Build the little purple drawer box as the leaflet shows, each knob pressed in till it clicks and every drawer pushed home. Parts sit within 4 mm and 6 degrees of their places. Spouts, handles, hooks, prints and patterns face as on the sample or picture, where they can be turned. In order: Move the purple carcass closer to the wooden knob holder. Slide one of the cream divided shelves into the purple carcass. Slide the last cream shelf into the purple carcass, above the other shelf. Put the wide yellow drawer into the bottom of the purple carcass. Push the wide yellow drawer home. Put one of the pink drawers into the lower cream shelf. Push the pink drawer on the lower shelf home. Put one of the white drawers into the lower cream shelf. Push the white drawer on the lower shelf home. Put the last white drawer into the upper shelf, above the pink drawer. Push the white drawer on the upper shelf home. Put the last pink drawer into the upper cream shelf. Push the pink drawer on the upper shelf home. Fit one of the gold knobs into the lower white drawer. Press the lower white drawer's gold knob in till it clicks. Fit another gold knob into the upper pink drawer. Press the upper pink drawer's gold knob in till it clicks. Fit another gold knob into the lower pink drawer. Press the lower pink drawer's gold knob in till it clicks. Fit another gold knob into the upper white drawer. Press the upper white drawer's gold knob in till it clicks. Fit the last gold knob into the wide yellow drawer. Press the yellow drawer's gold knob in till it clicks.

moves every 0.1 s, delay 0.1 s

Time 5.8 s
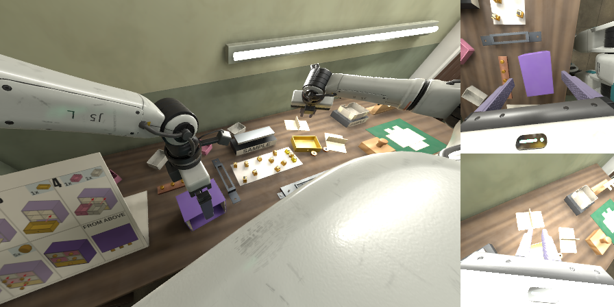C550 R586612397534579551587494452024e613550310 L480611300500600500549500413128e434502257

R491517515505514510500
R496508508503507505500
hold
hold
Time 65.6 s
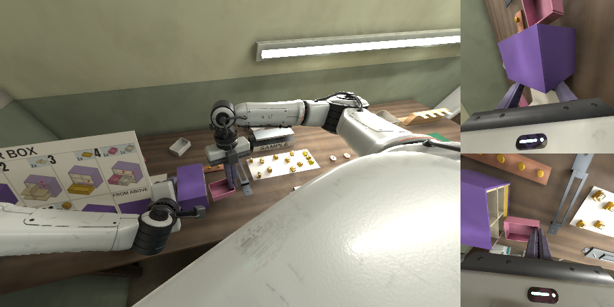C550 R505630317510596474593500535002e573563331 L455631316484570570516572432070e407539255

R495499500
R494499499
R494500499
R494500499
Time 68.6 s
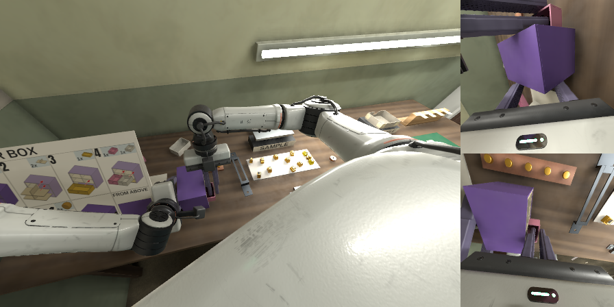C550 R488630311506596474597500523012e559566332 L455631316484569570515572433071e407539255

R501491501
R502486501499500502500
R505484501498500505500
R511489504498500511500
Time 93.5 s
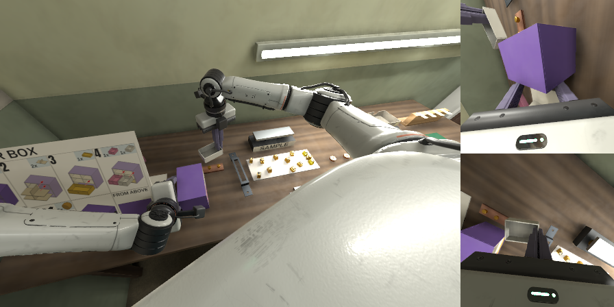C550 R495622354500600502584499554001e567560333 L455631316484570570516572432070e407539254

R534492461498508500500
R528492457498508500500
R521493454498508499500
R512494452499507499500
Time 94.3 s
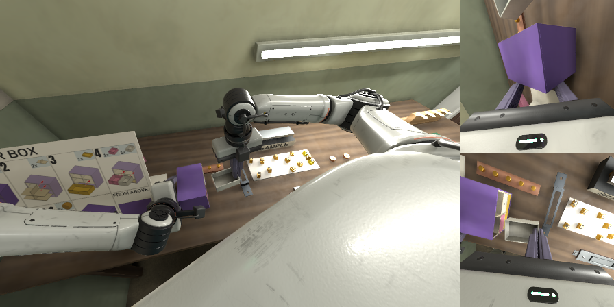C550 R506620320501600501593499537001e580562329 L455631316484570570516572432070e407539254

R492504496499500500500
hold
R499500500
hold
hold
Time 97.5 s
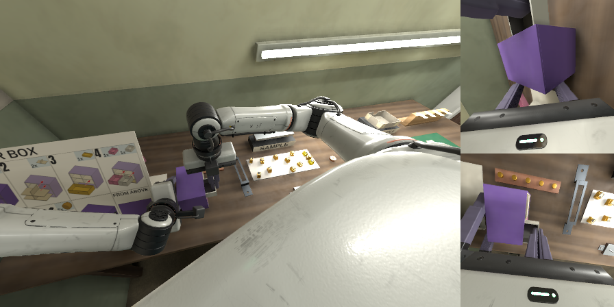C550 R489621312501600501597499523001e560567331 L454631316484569570515572433071e407540254

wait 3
R500500500
hold
hold
R500496500
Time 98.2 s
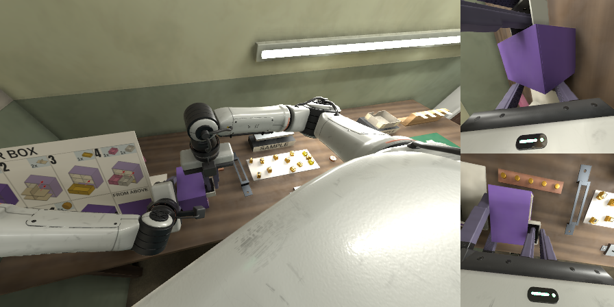C550 R488621312500600500597500523012e559567331 L455631316484569570516572433071e407540255

R500491500e501491504
R503487501499500503500e511485505
R508486502498500507500e525487502
R513492503497500512500
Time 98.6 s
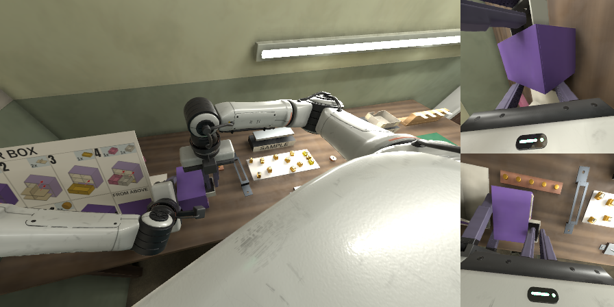C550 R489617312497600500597503523012e565562332 L455631316484569570516572433071e407540255

R516500504496500515500
R514508503497500513500
R508512502498500510500
R496513500 L500503500
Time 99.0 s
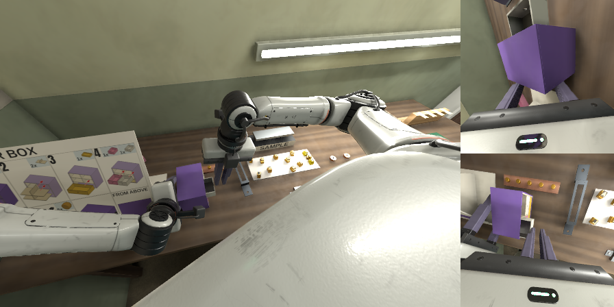C550 R495618314477597495595523523012e585561327 L455631316484569570516572433071e407540254

R486511497
R480507495500500500500
R478502494
R481502495 L501503499
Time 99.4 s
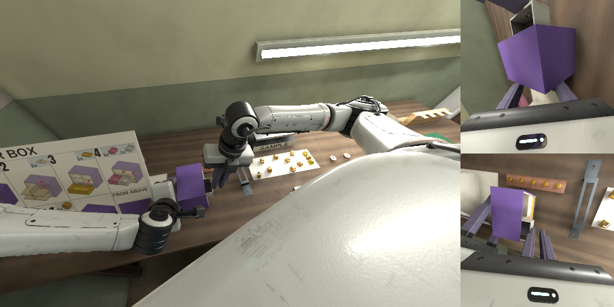C550 R489621312474597495594526523012e579565328 L455631316484569570516572433071e407540254

R485502496
R489501497
R491502498
R492502498
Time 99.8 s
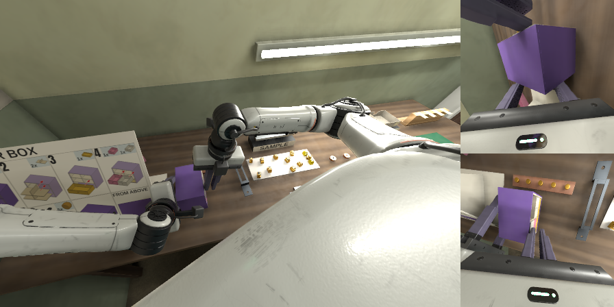C550 R485621312475597495594525522011e574566329 L453631316483569570515572433071e406539254

hold
hold
R499500499 L505499500
R506496501 L504492499
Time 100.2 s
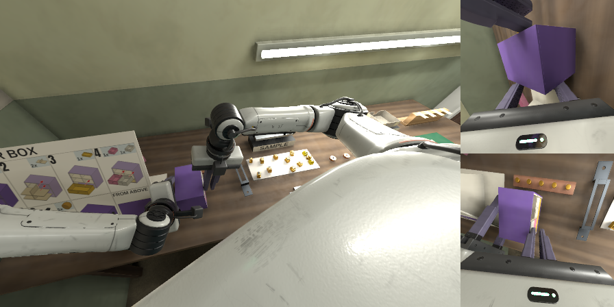C550 R484621311476597495594525523011e574566329 L453631316483569570515572433071e406539254

R514488503 L502479499e500481499
R520481504 L497467499
R514478503 L496458499499499500500
R505480502 L497452500
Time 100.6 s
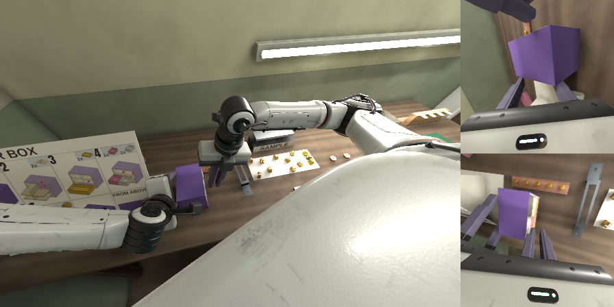C550 R491615313474596495594526523012e581561328 L453620316484570570516572432070e404528251

R500489501 L497450500e497461485
R500497500 L498453500e498462484
L500463500e499472487
L500475500e500483491
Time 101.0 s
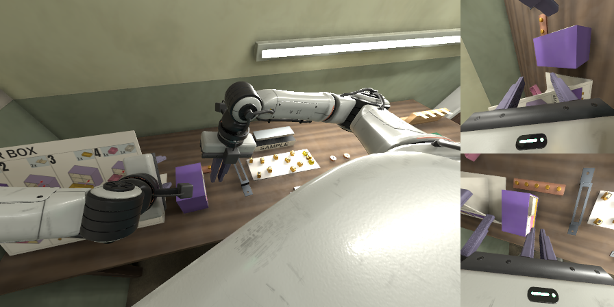C550 R491611313474596495594526523012e581560329 L453599316484570570516571432070e403513245

L500488501
L500497501
hold
hold
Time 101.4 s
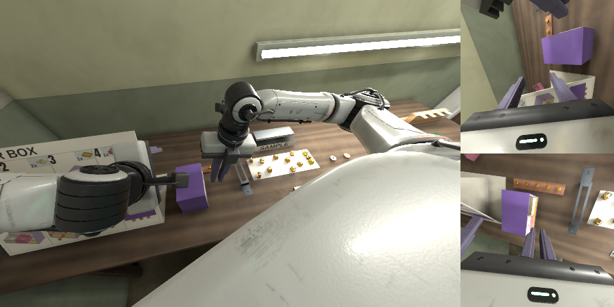C550 R491611313474597495594526523012e581560329 L453594316484570569516571432070e403511243

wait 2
B500500496
B502500486
B504500472
B506500458
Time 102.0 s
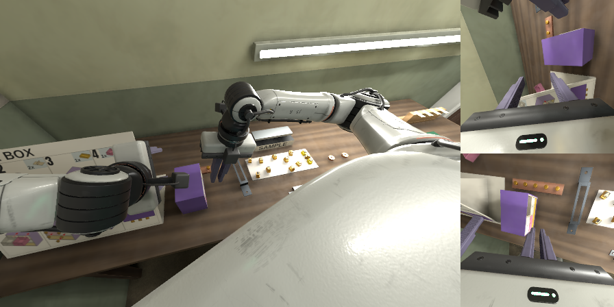C550 R491611313474597495594526523012e583560328 L453594316484570570516572432070e403511245

L501500501 B508500446
R501500500 B509499437
L501500501 B509499432
B510499430
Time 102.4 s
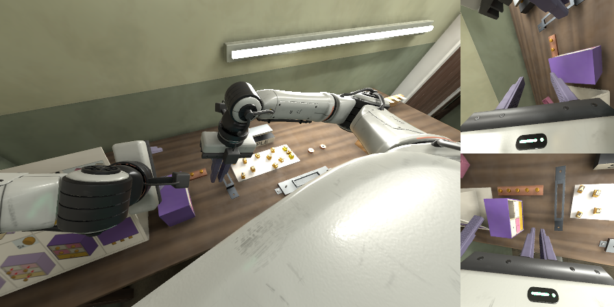C550 R491611313474597495594526523012e584560327 L453594316483570569516571432070e404511247

R501500500 B510500431
B509500435
B507499443
B506499454
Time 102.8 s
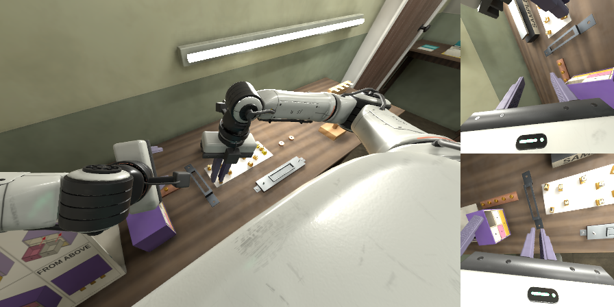C550 R492611313474596495594526523012e584560327 L453594316483570569516571432070e404511246

L500500499 B505500467
R499500500 B503500481
R498500499 L498500499
hold
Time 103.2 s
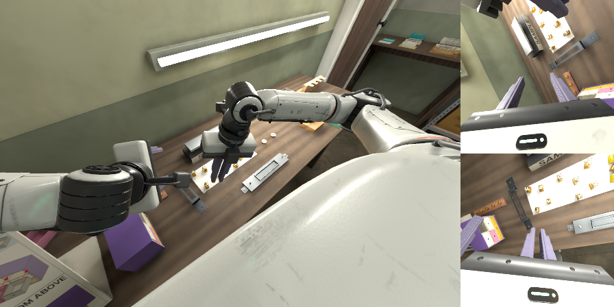C550 R492611313474596495594526523012e582560329 L453594316483570569516571432070e403511243

hold
hold
hold
L491503502498501500460
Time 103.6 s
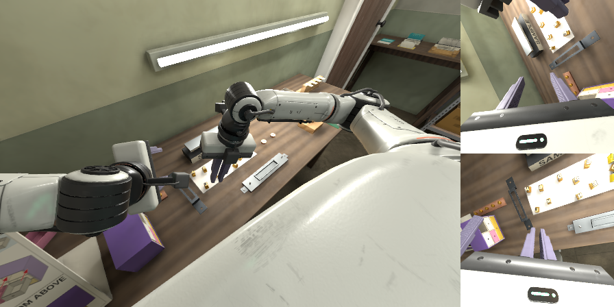C550 R491611313474597495594526523012e581560329 L453594316483570569516571432070e403511243

L480506505495502500460
L466509507492503501460
L455512508490504501500
L450515505489505501500e484496476
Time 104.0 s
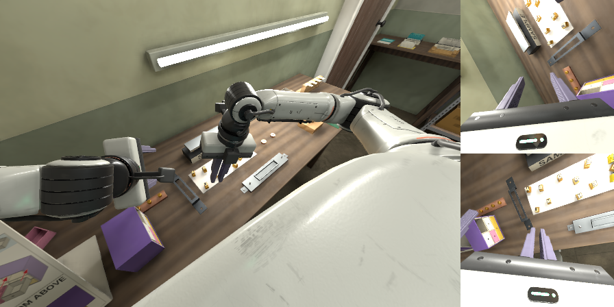C550 R491611313474596495594526523012e581560329 L441597318485576563512565425064e396511236

L448515500488505501471e487498479
L448515494488505501500e482509477
L449515489489506501500e480516476
L449516486489506501500e481522478
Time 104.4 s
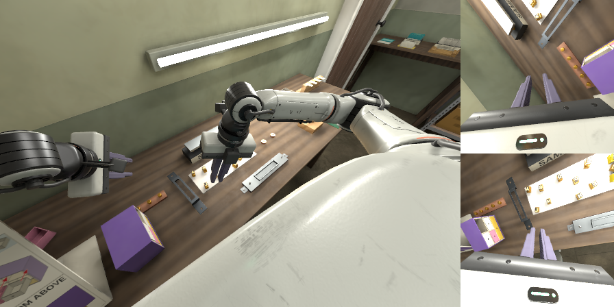C550 R491611313474596495594526523012e581560329 L418604317489586550506550414030e389514225

L450516484488506501500e485520482
L450516483488506501500e490515487
L450516483489506500500e493512490
L450516482489506500500
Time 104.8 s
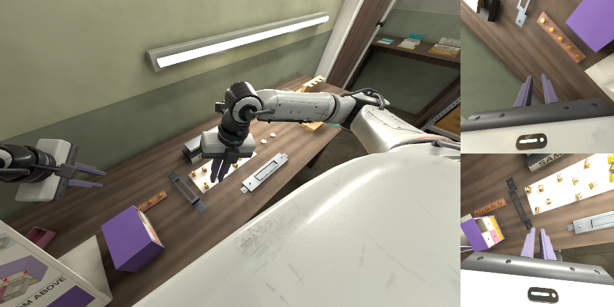C550 R491611313474596495594526523012e581560329 L396611310492593535498535406025e383521219

L450515481489506500500
L451515479489506500500
L453514475488507499500
L456514469488507499500
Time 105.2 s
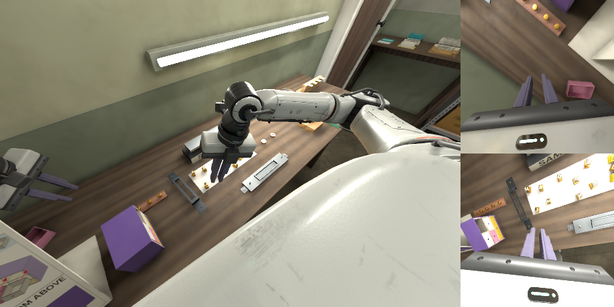C550 R491611313474597495594526523012e581560329 L373618301496598519489518402025e382528218

L460514465489506499500
L466515464490505499500
L473517469492505499500
L484517482495503500500
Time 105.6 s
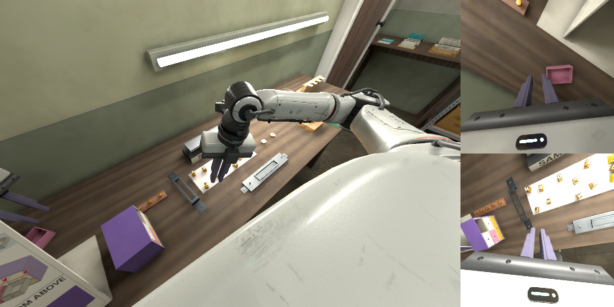C550 R491611313474597495594526523012e581560329 L357625286500600503481503402025e381534217

L495515494e501504505
L500509500
hold
hold
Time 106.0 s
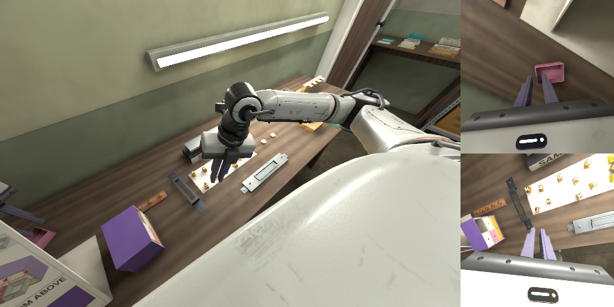C550 R491611313474597495594526523012e581560329 L354630283500600500479500402025e381536218

hold
hold
L499504501
L499510501501501500500
L500517501
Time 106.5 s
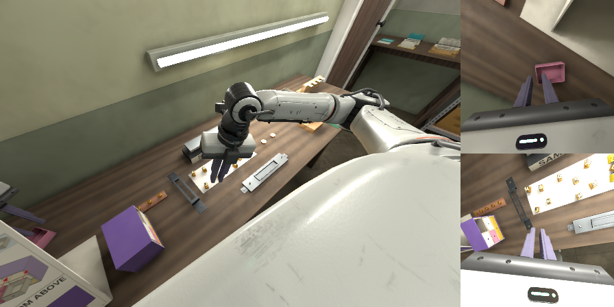C550 R491611313474597495594526523012e581560329 L354632283500600500478500402025e381537219

L500519501
L500515501
L500508501
hold
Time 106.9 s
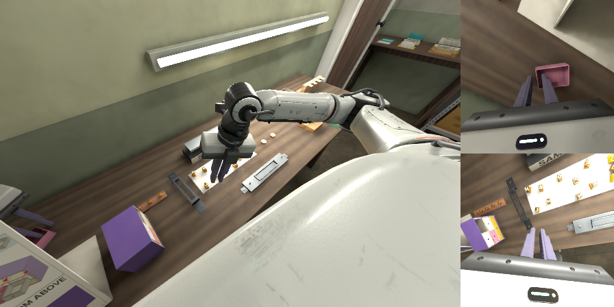C550 R491611313474597495594526523012e581560329 L354639284500600501478500402025e382541220

L500500500
L500500500500500500476
hold
hold
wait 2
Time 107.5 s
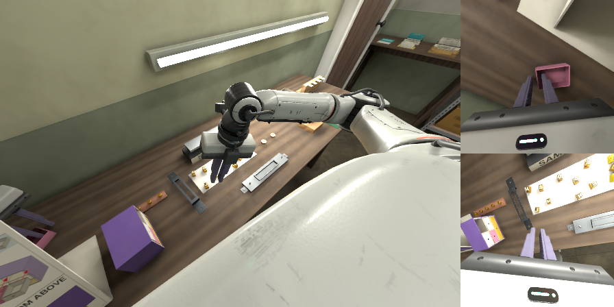C550 R491611313474597495594526523012e581560329 L354639284500600501478501402006e382541221

hold
hold
hold
L500496500
L500491500
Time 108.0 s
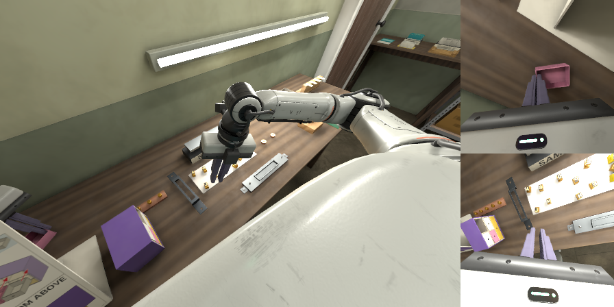C550 R491611313474597495594526523012e581560329 L354638284500600501478501402002e382540220

L502477501500501500500
L507467503500502500500
L522476512500507500500
L537492521499512500500
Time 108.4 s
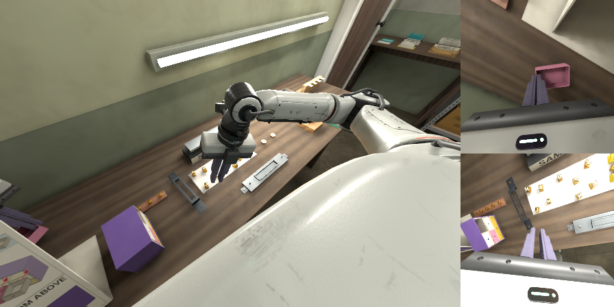C550 R491611313474597495594526523012e581560329 L359628286500600501473501404002e381534219

L543500527499514500500e509493520
L544502527500514500500
L544502526500514499500
L544503526501514499500
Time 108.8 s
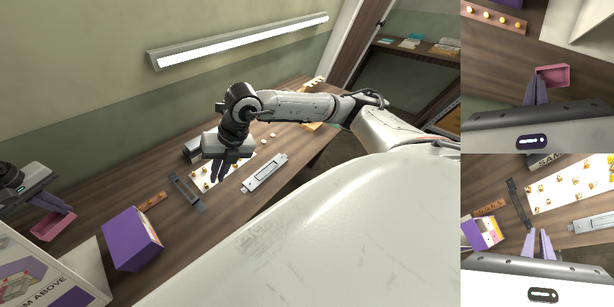C550 R491611313474597495594526523012e581560329 L378628298500600500453500412002e385533228

L544503526501514500500
L544503526500514500500
L544502526500514500500
L542503525501514500500
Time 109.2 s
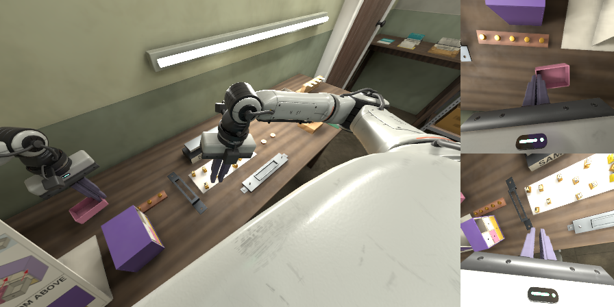C550 R491611313474597495594526523012e581560329 L398629309500600500435500424002e392534239

L536509521501512500500e519505525
L529514517500509499500
L516517510
L505518503501501500500
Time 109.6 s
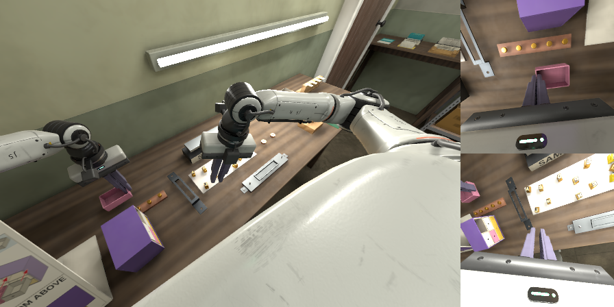C550 R491611313474597495594526523012e581560329 L411635317500600500425500434002e400538248

L499513500
L499507499500500500523
hold
hold
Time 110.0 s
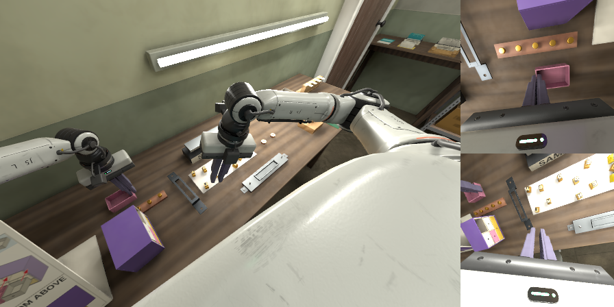C550 R491611313474597495594526523012e581560329 L411639317500600501425501434002e400540248

hold
hold
hold
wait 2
L500495500
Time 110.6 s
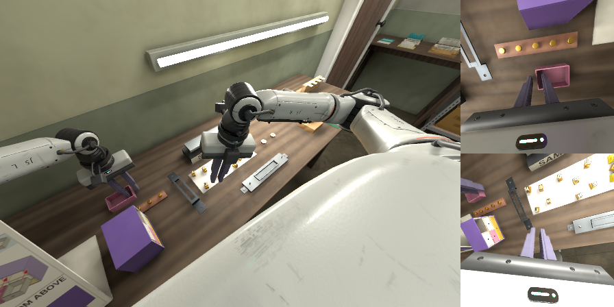C550 R491611313474597495594526523012e581560329 L411639317500600501425501434025e400540248

L500488501
L498475504
L496464507
L492459513
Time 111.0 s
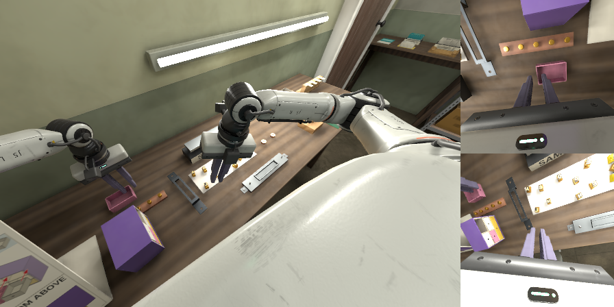C550 R491611313474597495594526523012e581560329 L410628318500600501425501434025e400535248

L490460519
L490461521
L490462520
L492471515
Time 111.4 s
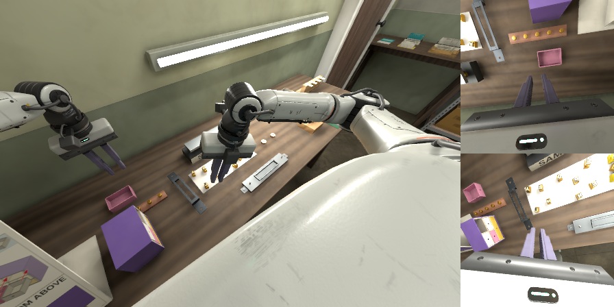C550 R491611313474597495594526523012e581560329 L405610327500600501425501434025e405530252

L495481510
L497491506
hold
L500500500
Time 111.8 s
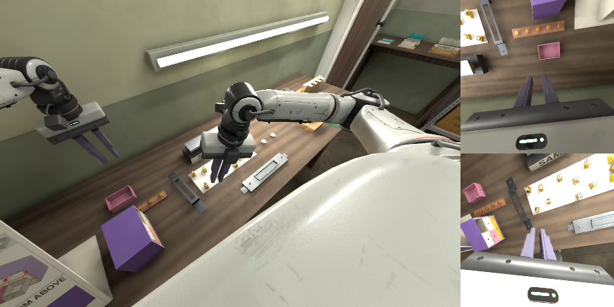C550 R491611313474597495594526523012e581560329 L404605330500600501425501434025e408530255

hold
hold
hold
B500500505
B500500517
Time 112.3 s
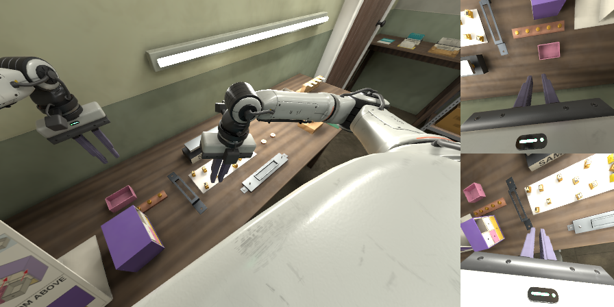C550 R491611313474597495594526523012e581560329 L404605330500600501425501434025e408530254

B500500534
L498501499 B500500549
R498500499 B500500559
L499500499 B500500561
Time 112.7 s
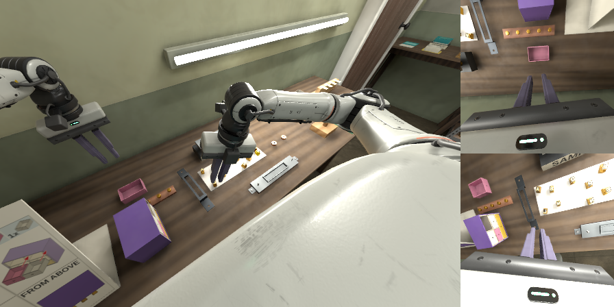C550 R491611313474596495594526523012e578560330 L403605330500600501425501434025e407530252

B500500558
B500500548
B500500534
R501500501 B500500517
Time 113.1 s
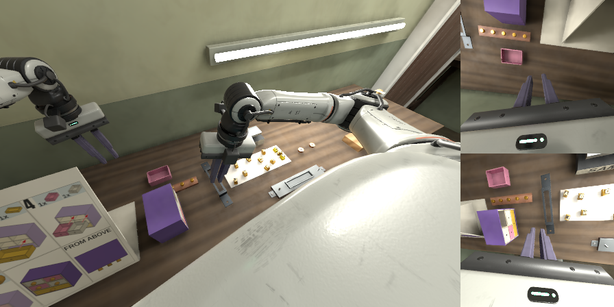C550 R491611313475597495594526523012e580560330 L403605330500600501425501434025e408530253

R502500501 L502500501
hold
hold
hold
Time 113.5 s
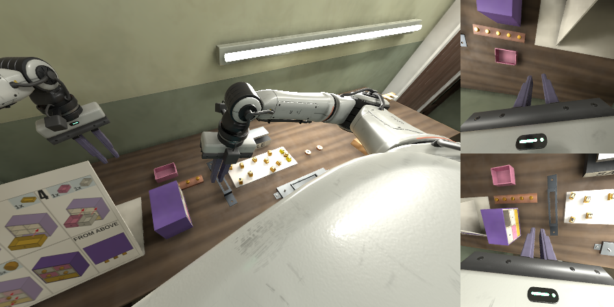C550 R491611313474597495594526523012e581560329 L404605330500600501425501434025e408530254

R493502504500499499500 L503492503502495500500
R484505510501498497500 L508481508505488501500
R473508517502497496500 L512469513509480501500
R465511522502496495500 L515462515511473501500
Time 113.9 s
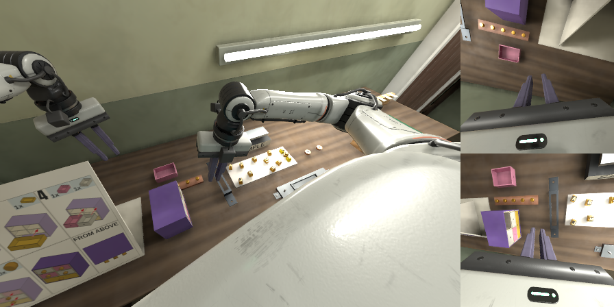C550 R486613316477597495594523525012e572562331 L406599332499600506434504425025e407524252

R461512524502496494500 L519461511513470501500
R461512526503496494512 L522465504514469501500
R461511525503496494500 L525476490514469499500
R461511524503496494500 L529488478514471497540e491467471
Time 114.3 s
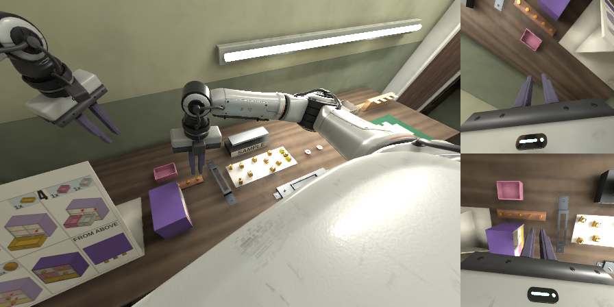C550 R469618327487599496594513531012e549562333 L415583335490596525473521406025e404510244

R460511525503496495500 L531495469515472495540
R460512526503496495500 L533499464516472494540
R463515524503496495500 L530508461514476494540
R469517520503496496500 L525517459510481494540
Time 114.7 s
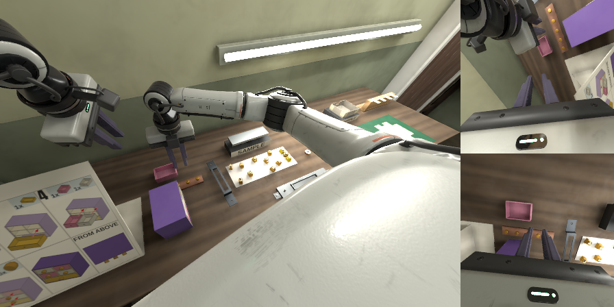C550 R452623338497600498593503538024e526559328 L429581322482589542515544412039e403497232

R482517512502498498500 L517525458507487495520
R494514505 L512530459504492497500e497499495
R499509502 L509533461502494498500e497504500
L507533464502496499500
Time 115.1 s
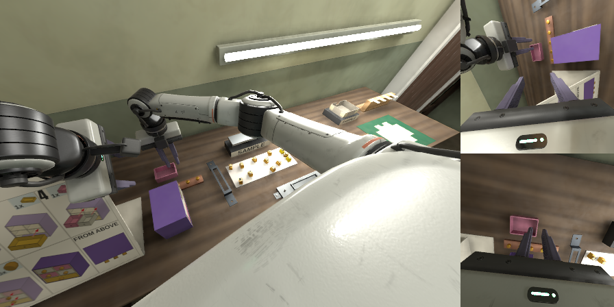C550 R446630342500600500592500540024e518560324 L435593303479585547532552421070e402496229

L504529474501498499500
L502522486500499499500
L501512495
hold
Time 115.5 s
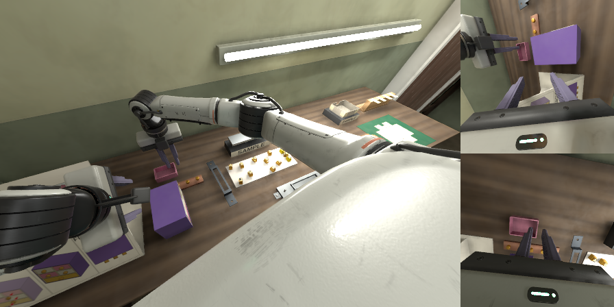C550 R446630342500600500592500540024e519560324 L437604294478585548535553423070e399501232

hold
hold
hold
R500505500 L500509500
R500510500 L501520500
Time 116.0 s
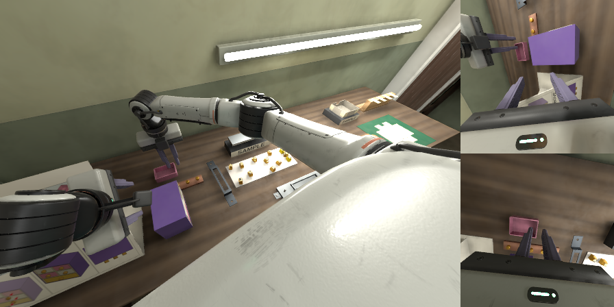C550 R446630342500600500592500540024e519560324 L437604294478585548535553423070e399502233

R499516500 L501532500
R499519500500499500500 L501541500499499500500e494540520
R500515500 L502544500e494545519
R501508500500500500475 L503540500e496542514
